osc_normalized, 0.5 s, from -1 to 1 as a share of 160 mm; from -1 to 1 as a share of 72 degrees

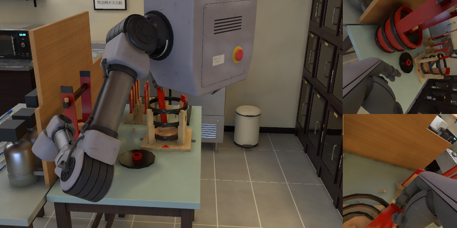R 592 -416 251, -13 1 -99, 98 15 -12, 4, tips 14 35 124, 21 54 125, 5 54 125, -12 43 55, -28 40 51. L 278 163 252, -30 -95 -8, -72 17 67, 96, tips 15 12 123, 26 -105 124, 5 -106 125, -16 -106 122, -40 -102 103. Base. Camera -648 813 795, 64 -68 -37, -73 -69 0

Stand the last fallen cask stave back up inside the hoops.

[-0.016, 0.021, 0.001, 0.008, -0.013, 0.112, 1.00, 0.000, 0.000, 0.000, 0.000, 0.000, 0.000, 0.000, 0.000, 0.000, 0.000, 0.000, 0.000, 0.000, 0.000, 0.000, 0.000, 0.000, 0.000, 0.000, 0.000, 0.000, -1.00, 0.000, 0.000, 0.000, 0.000, 0.000, 0.000, 0.000, 0.000, 0.000, 0.000, 0.000, 0.000, 0.000, 0.000, 0.000, 0.000, 0.000, 0.000]
